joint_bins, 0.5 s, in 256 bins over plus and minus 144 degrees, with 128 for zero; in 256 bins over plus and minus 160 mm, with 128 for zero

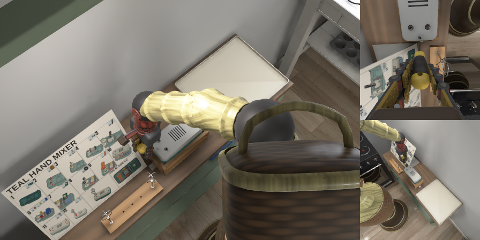R joints -34 4 30 104 13 40 92, 424 312 214, -5 15 -99, -93 -37 -1, 31. Torso joints 312. Base. Camera -38 339 1439, 39 -13 -91, -33 -94 -1

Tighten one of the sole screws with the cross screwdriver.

127 128 127 128 119 129 136 52 128 128 128 128
